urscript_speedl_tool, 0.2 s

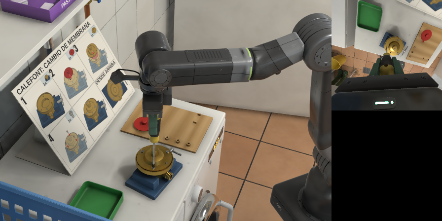R -19 911 985, 0 100 1, 1 -1 100, 31. Camera 1152, 1 66 75, 100 -1 0

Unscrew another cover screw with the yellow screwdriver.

speedl(in_tool([0.000, 0.000, 0.000, 0.00, 0.00, 0.00]), a=5)
rq_move(203)
